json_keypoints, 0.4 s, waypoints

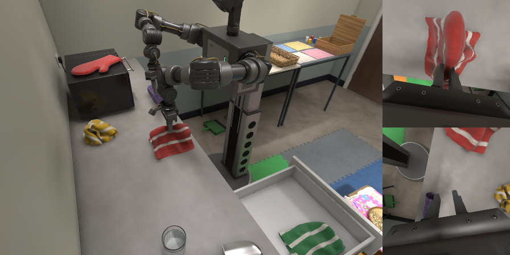R 451 -104 1092, 0 21 -98, 87 49 11, 30. L 487 173 1025, 0 1 -100, -4 -100 -1, 12. Camera 766 1016 1739, -33 -70 -63, -90 43 0
{"right": {"points": [451.0, -128.8, 1209.1, 429.7, -116.0, 1089.1, 472.9, -91.6, 1094.4]}, "left": {"points": [487.3, 172.3, 1144.9, 486.7, 157.5, 1024.8, 488.0, 189.1, 1025.0]}}

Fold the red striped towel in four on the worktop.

{"right": {"points": [450.6, -128.3, 1208.8, 429.5, -115.2, 1088.7, 472.8, -90.9, 1094.1]}, "left": {"points": [483.6, 176.7, 1192.4, 483.4, 164.4, 1072.3, 484.4, 191.8, 1072.6]}}
